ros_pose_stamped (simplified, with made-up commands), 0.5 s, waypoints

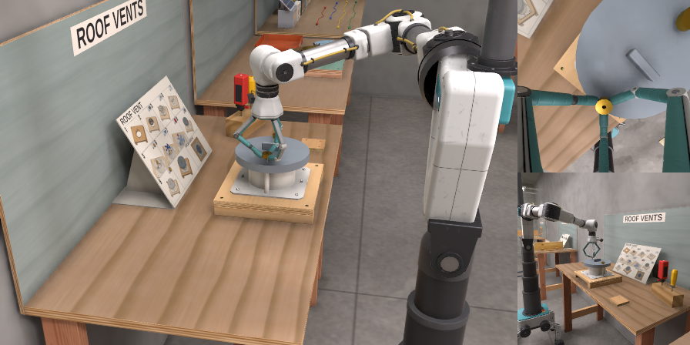R 455 -452 142, 0 -1 -100, -96 -26 0, 21, tips 0 -16 166, 15 9 166, -15 9 166. Base. Camera 134 1033 850, 20 -88 -43, -97 -23 0
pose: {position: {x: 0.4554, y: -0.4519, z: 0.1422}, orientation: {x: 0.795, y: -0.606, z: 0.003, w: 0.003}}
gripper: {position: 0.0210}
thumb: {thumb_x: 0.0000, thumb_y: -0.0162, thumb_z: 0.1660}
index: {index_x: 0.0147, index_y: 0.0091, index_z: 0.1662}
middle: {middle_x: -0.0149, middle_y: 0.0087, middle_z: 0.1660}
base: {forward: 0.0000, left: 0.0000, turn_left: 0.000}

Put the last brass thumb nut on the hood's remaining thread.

pose: {position: {x: 0.4550, y: -0.4534, z: 0.1325}, orientation: {x: 0.795, y: -0.606, z: 0.003, w: 0.003}}
gripper: {position: 0.0058}
thumb: {thumb_x: 0.0000, thumb_y: -0.0062, thumb_z: 0.1610}
index: {index_x: 0.0007, index_y: 0.0011, index_z: 0.1572}
middle: {middle_x: 0.0000, middle_y: 0.0016, middle_z: 0.1580}
base: {forward: 0.0000, left: -0.0001, turn_left: 0.000}
